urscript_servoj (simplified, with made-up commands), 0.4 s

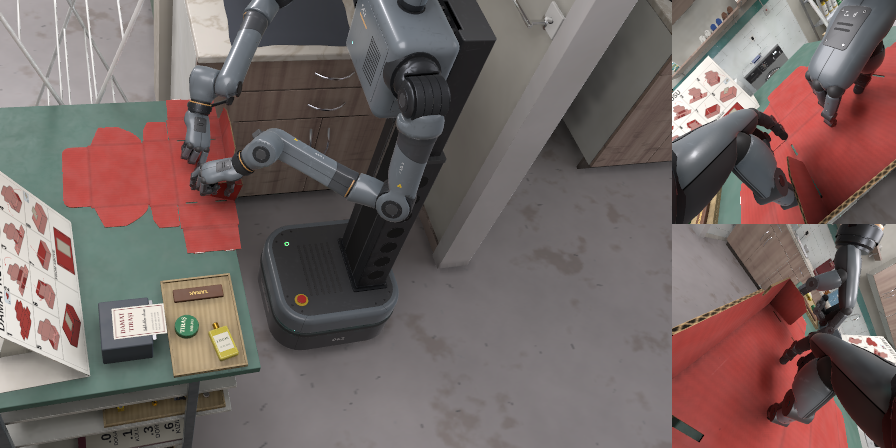R joints 37 43 -67 97 61 -33 -41, 533 -26 20, 32 5 -95, 1 100 5, 40, tips 13 10 124, 27 89 125, 6 44 74, -13 40 65. L joints -3 18 -35 110 -10 -62 34, 503 113 57, 9 2 -100, -99 14 -9, 47, tips 16 -3 122, 27 -89 124, 6 -44 75, -13 -40 67. Torso joints 800. Base. Camera 783 1263 1580, -31 -52 -79, -95 25 20
right: servoj([0.6420, 0.7457, -1.1654, 1.7015, 1.0651, -0.5702, -0.7088])
right: rq_move(148)
right: set_thumb([0.013, 0.010, 0.124])
right: set_index([0.027, 0.089, 0.125])
right: set_middle([0.006, 0.044, 0.074])
right: set_ring([-0.013, 0.040, 0.065])
left: servoj([-0.0460, 0.3156, -0.6089, 1.9234, -0.1751, -1.0825, 0.5849])
left: rq_move(131)
left: set_thumb([0.016, -0.003, 0.122])
left: set_index([0.027, -0.089, 0.124])
left: set_middle([0.006, -0.044, 0.075])
left: set_ring([-0.013, -0.040, 0.067])
set_torso([0.800])
set_base([0.000, 0.000, 0.0000])

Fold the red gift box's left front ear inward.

right: servoj([0.6413, 0.7317, -1.1793, 1.6628, 1.0843, -0.5627, -0.7339])
right: rq_move(124)
right: set_thumb([0.017, 0.002, 0.124])
right: set_index([0.027, 0.092, 0.125])
right: set_middle([0.006, 0.044, 0.073])
right: set_ring([-0.013, 0.040, 0.066])
left: servoj([-0.0492, 0.2244, -0.6486, 1.9231, -0.2307, -1.2334, 0.6887])
left: rq_move(133)
left: set_thumb([0.017, -0.004, 0.122])
set_base([0.000, 0.000, 0.0002])
